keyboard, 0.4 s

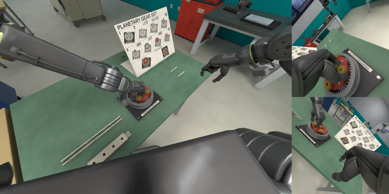R 267 300 296, 0 100 1, -74 -1 67, 25, tips 12 13 105, 12 66 106, 5 36 62, -9 33 55, -18 33 50. L -33 403 256, -2 100 -1, -81 -2 -58, 12, tips 13 -21 104, 13 -54 105, 5 -38 52, -8 -34 48, -18 -34 44. Base. Head -13 57. Camera 481, 0 84 54, 100 0 0

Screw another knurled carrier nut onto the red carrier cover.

L> r2 w1 e24 x12 index 0 -1 1 ring -1 -1 -1 little 0 -1 -1
